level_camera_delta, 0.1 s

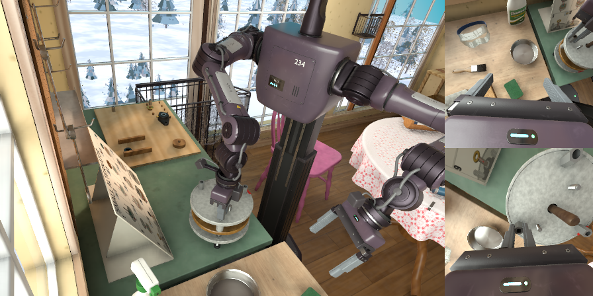R 74 679 638, 0 100 -1, 40 0 92, 16. L 303 577 455, -56 83 -8, -13 0 99, 110. Base. Camera 836, 6 57 82, 99 -11 0

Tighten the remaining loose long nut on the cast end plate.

R498500501500557500484 L500500501500500500500
